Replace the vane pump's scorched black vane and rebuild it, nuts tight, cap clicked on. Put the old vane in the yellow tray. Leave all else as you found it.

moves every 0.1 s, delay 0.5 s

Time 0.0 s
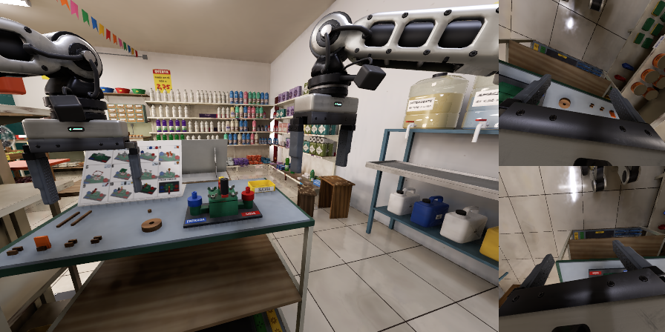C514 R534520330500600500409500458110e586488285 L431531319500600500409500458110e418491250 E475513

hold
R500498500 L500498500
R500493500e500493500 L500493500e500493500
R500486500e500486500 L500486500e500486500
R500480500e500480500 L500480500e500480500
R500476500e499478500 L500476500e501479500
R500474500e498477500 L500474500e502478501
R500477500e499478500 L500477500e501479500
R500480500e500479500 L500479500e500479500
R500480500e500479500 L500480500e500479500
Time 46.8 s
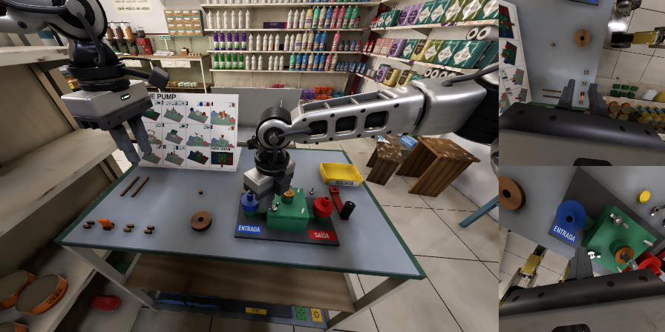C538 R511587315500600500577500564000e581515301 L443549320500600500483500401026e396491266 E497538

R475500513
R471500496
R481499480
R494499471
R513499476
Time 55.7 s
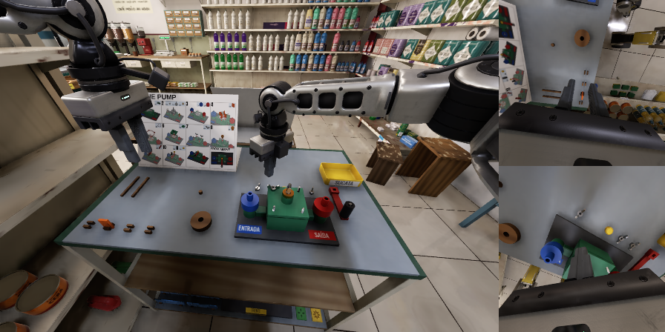C538 R514582343500600500577500564000e574517304 L443549320500600500483500401026e396491266 E497538

R500509500
R498516498
R492513488
R489504478
R499500473
R512500474
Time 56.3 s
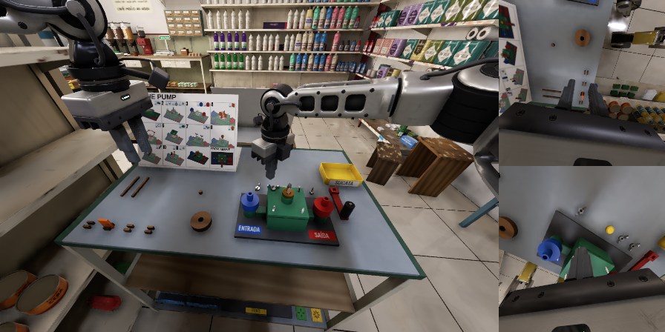C538 R514583342500600500577500564000e574517304 L443549320500600500483500401026e396491266 E497538

R525500488
R529500505
R519500521
R506500529
R487499524
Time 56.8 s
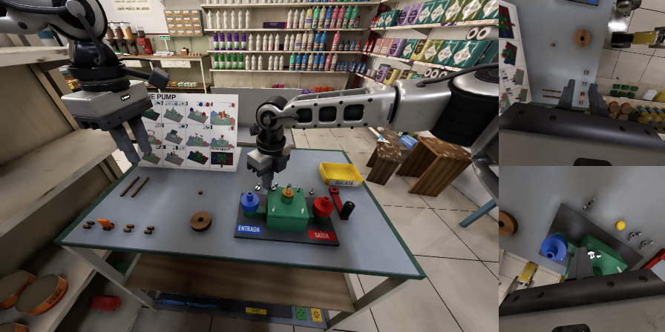C538 R512587335500600500577500564000e576518304 L443549320500600500483500401026e396491266 E497538

R474499515
R472500496
R480500480
R496499472e508492496
R513499475
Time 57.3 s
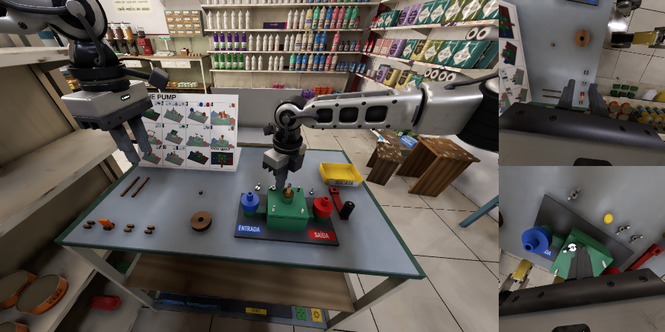C538 R520587340500600499577501564000e579519303 L443549320500600500483500401026e396491266 E497538

R525499488500500500500
R529500504
R519500520
R506500530
R487500525
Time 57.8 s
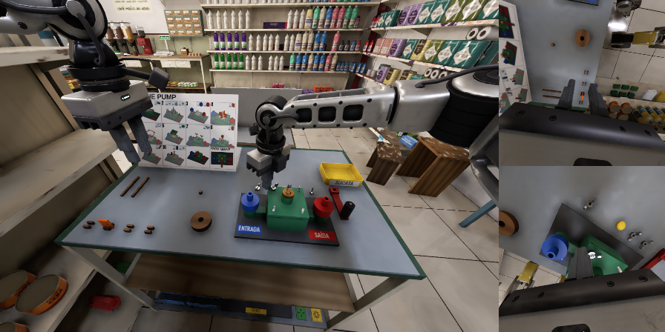C538 R512587335500600500577500564000e575518304 L443549320500600500483500401026e396491266 E497538

R474500514
R473500494
R480499479
R496499472
R513499475
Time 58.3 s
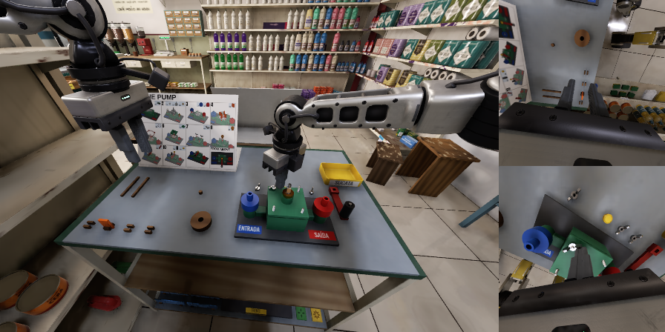C538 R521587338500600499577501564000e581519302 L443549320500600500483500401026e396491266 E497538

R525500489
R529500505e520499492
R519500520e505500498
R507500529e491502504
R488500524
